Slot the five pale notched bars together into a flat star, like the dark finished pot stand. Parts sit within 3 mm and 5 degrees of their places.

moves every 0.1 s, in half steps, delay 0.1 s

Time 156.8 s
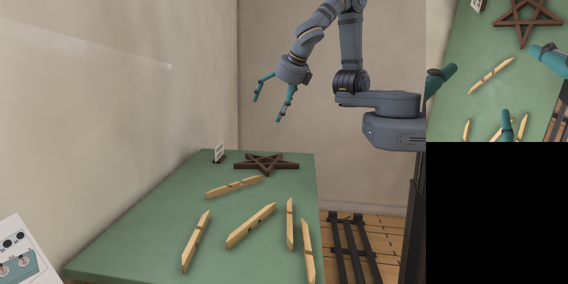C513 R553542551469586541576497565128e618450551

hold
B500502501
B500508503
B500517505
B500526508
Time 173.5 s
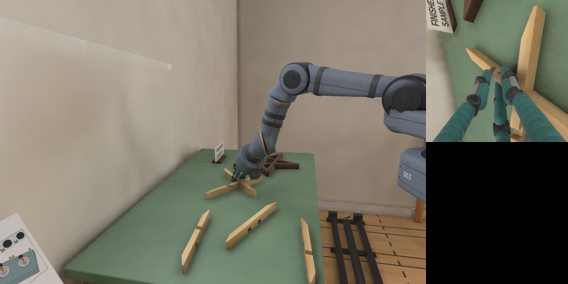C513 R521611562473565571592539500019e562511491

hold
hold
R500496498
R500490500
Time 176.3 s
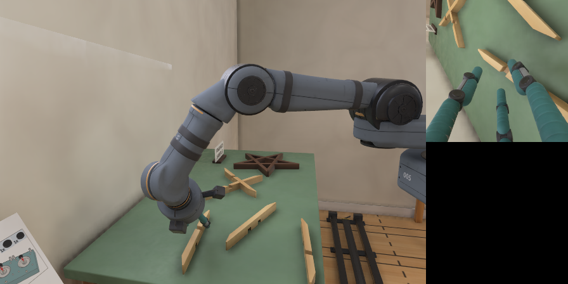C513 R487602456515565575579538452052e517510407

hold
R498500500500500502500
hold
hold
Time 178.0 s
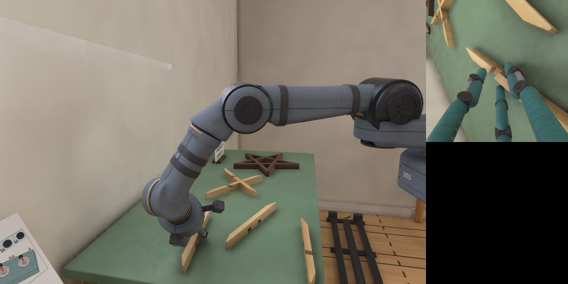C513 R487611458515565575579538451038e515519407

hold
hold
hold
hold
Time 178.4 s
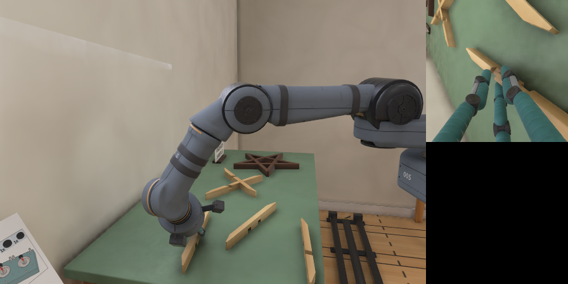C513 R487611458515565575579538451020e515519407

hold
R500494500
R500486500
R500470500
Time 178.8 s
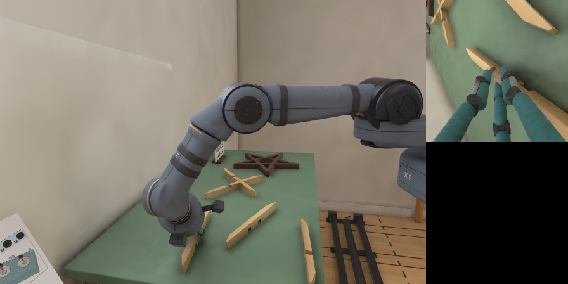C513 R487610458515565575579538451019e515518407

R500454500
R502454500
R502464500
R500480500
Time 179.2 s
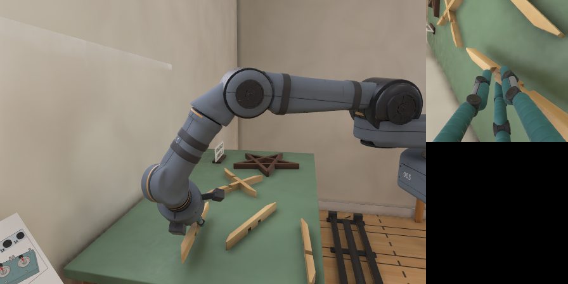C513 R487602458514565574579538451019e516511407

hold
hold
hold
hold
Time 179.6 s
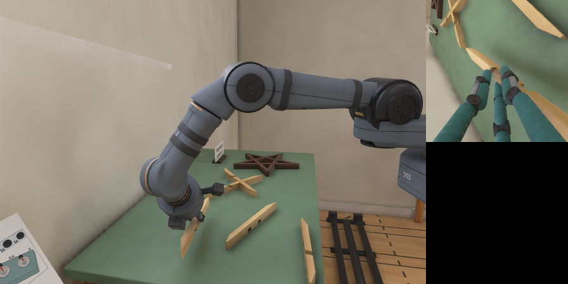C513 R487600458515565575579538451019e516509407

B499498500
B497492500
B496485500
B494478500
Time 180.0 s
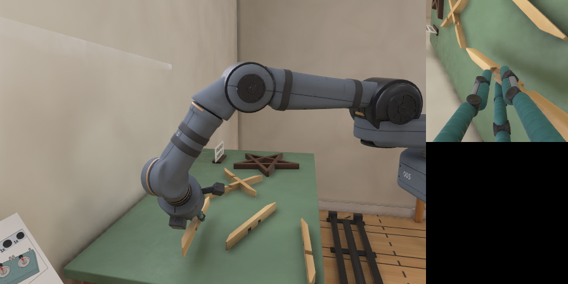C513 R488600460515565575579538452019e517509410

B491472500
B489466500
B487460500
B486454501
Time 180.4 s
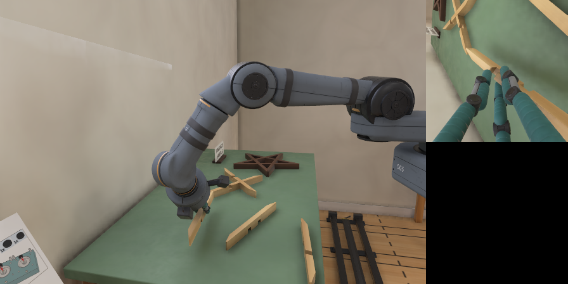C513 R492600475515565575579538451019e521509425

B485449501
R500500502 B482444500
B481441500
B481437500
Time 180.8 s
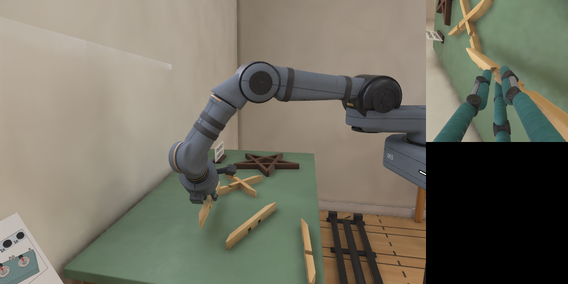C513 R498600499515565575579538451019e528509449

B480435501
B478432501
B478431500
B478430500
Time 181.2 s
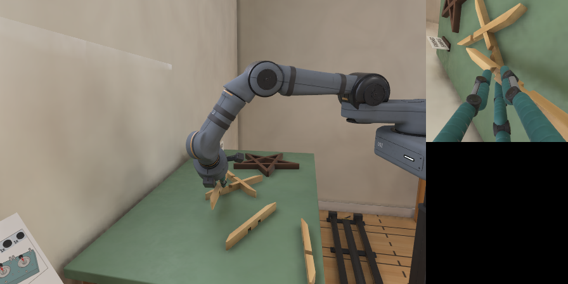C513 R505600524515565575579538452019e533509470

B479431500
B479431501
B478432501
B479434500
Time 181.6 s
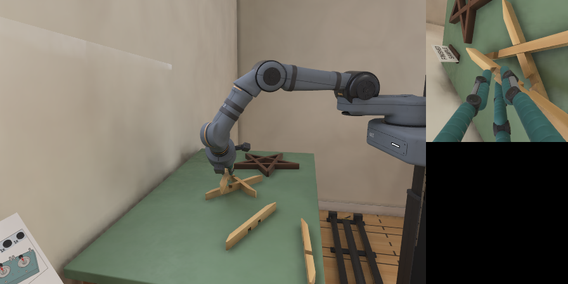C513 R514600558515565575579538452019e543509508

B481437500
B481441500
B482445501
B484449501
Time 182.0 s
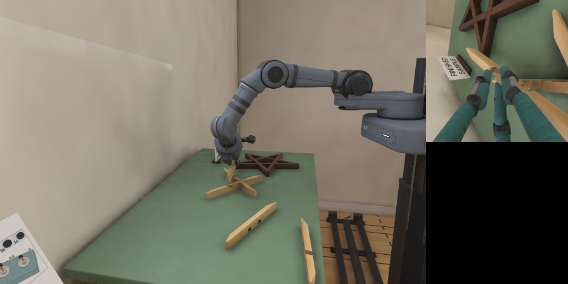C513 R521600585515565575579538452019e550509534

B486454500
B488460500
B489466500
B491472500
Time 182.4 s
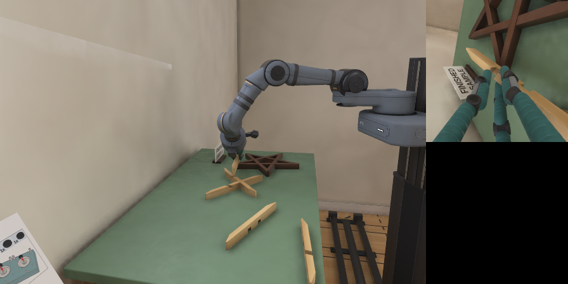C513 R525600603514565575579538452019e555509552

B493479500
B495486500
B498492500
hold
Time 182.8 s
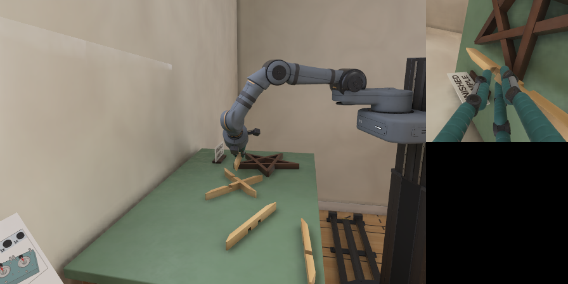C513 R527600609514565575579538452019e557509559

hold
hold
hold
hold
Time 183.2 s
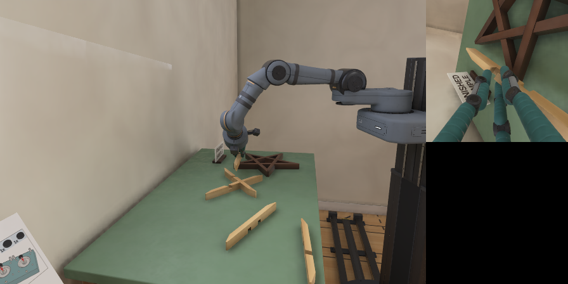C513 R527600609514565575579538452019e557509559

R498494498500496500500
R496488491500490500500
R492486480500478500500
R488486471500466500500
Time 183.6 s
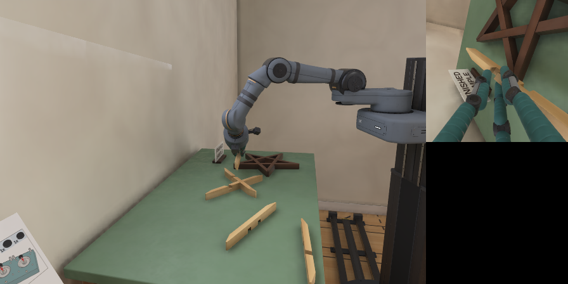C513 R526598608510565575581538456019e557507558

R484486462500456500500
R481488455500448500500
R480492451500440498500
R479496448500436498500
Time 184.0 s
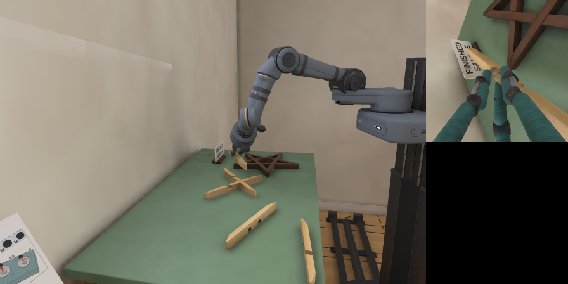C513 R523596600483564574591539488019e563498553

R477498446498436498500e546476504
R477498446498436500500
R477500448498434500500
R477502446498434500500
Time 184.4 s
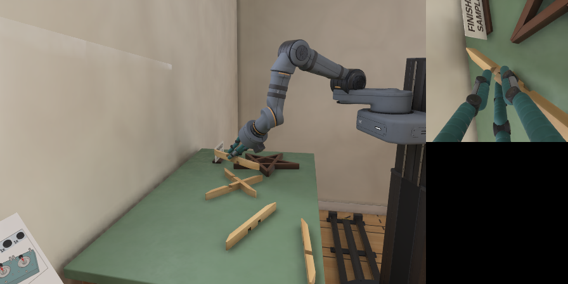C513 R517595587447565555585538537019e574492554

R475504445500436500500
R477506448500436500500
R476510450498438500500
R478512452498440500500
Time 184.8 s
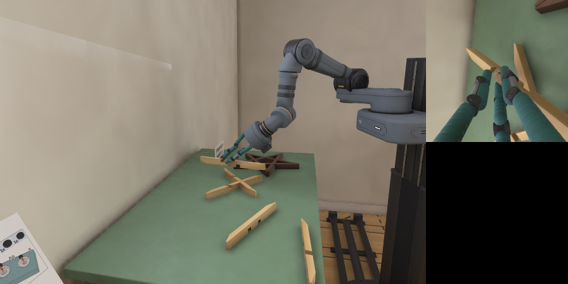C513 R513597577430565529563538568019e578491560

R479516456498446500500e508518557
R482518463498452500500e506522557
R487520477500466500500e500524539
R490520488500480502500e493522523
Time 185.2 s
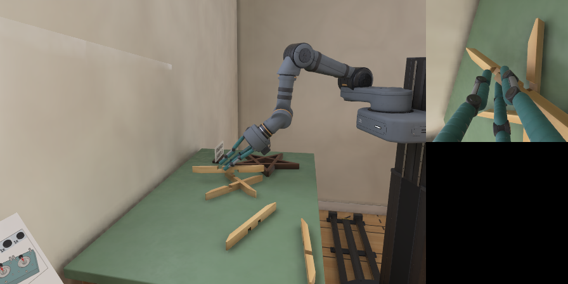C513 R509601568425566502535538586019e580495570

Re495516511
R494502499
R500500502500500500500
hold
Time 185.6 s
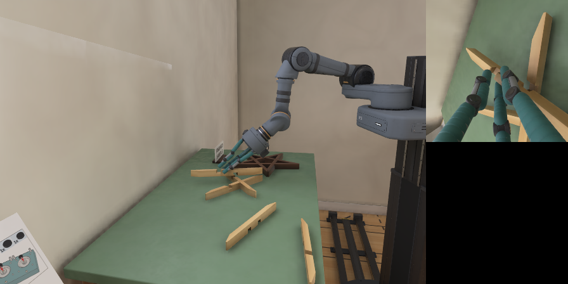C513 R509603567424565497529538588019e579498573

hold
R497502503
R496504509
R495504511
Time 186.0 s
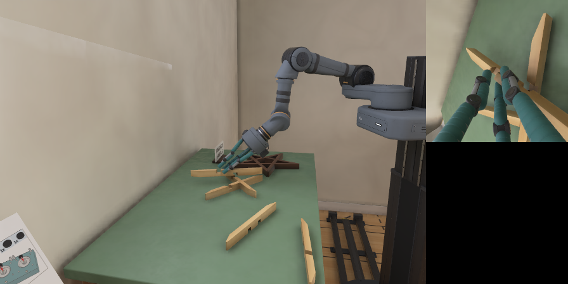C513 R508603567424565497529538588019e579498574

R496504507
R500504502
R500506500
R500508500
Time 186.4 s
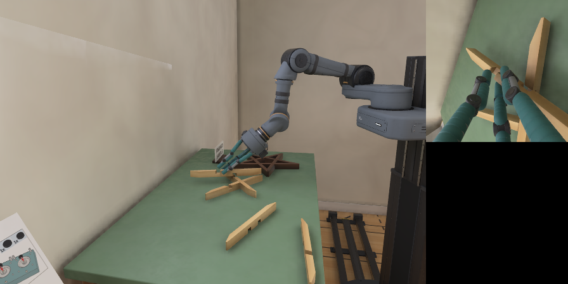C513 R508605569424565497529538588019e579499574

R500510498
R501510496
R503510497
R503510497
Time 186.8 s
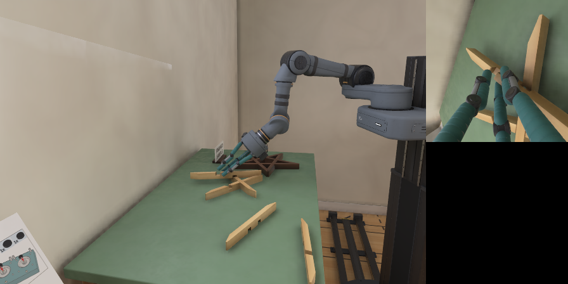C513 R508607568424565497529538588019e578501574

R500508498
R500508500
R500508500
R500510500
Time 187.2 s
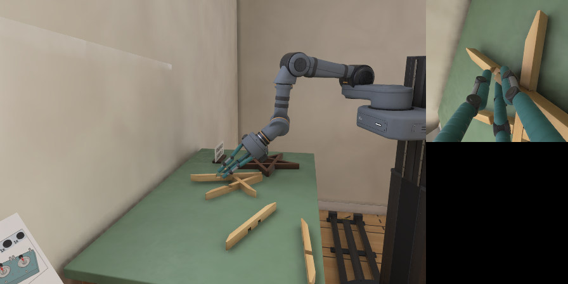C513 R508609568424565497529538588019e578503573

R500510500
R502510500
R502510500
R500510500
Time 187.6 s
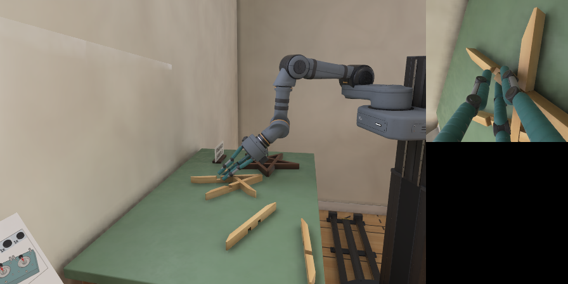C513 R508611568424565497529538588019e577505573

R500506500
hold
hold
R498500500
hold
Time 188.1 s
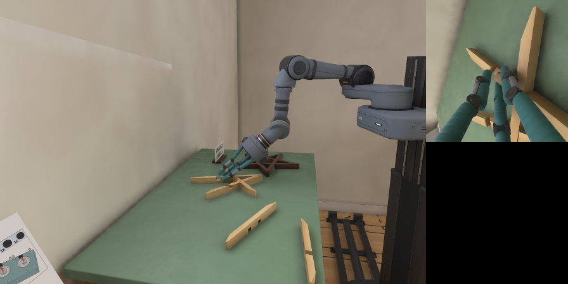C513 R508611568424565497529538588019e577505573

hold
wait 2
R500502500500500500510
R500502500500500500509
hold
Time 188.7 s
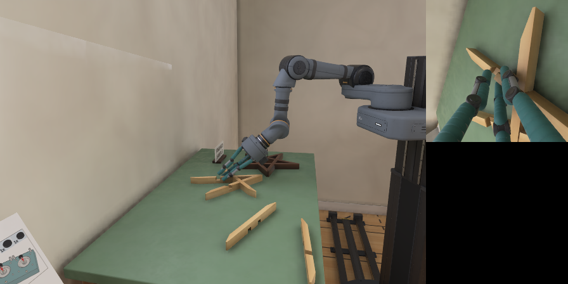C513 R508611568424565497529538588021e577506573

hold
R502496500
R502492500
R502482500
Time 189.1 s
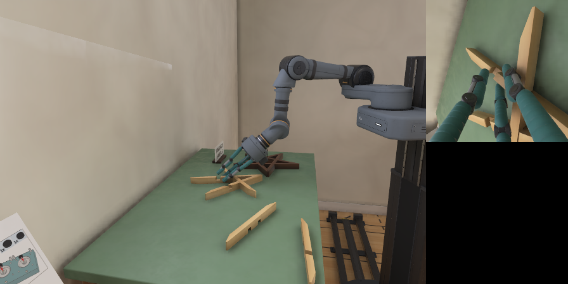C513 R508611568424565497529538588028e577505573

R502472500498498498500
R505462487498496498500
R514458466500490500500
R527460434502480500524
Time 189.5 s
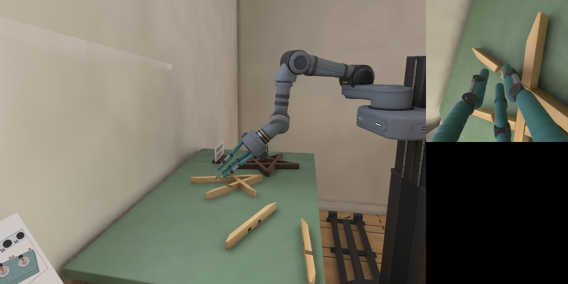C513 R509604566425566495528539588028e579497573

R536466410502472500500
R545474391500468500500
R548480384498466500500
R546486383500464500500
